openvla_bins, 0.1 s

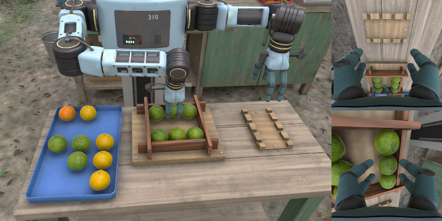R 21 -15 938, -6 52 85, -9 -85 51, 53, tips 19 -35 131, 19 34 131, -19 36 131, -19 -35 131. L 325 -78 867, -3 76 65, 10 65 -75, 100, tips 19 58 131, 19 -58 131, -19 -58 131, -19 58 131. Base. Camera 692, 3 -76 -65

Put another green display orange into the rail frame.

111 132 122 124 128 127 132 128 128 128 128 128 128 128 128 128 128 128 128 128 128 128 128 128 128 227 128 128 128 128 128 128 128 128 128 128 128 128 128 128 128
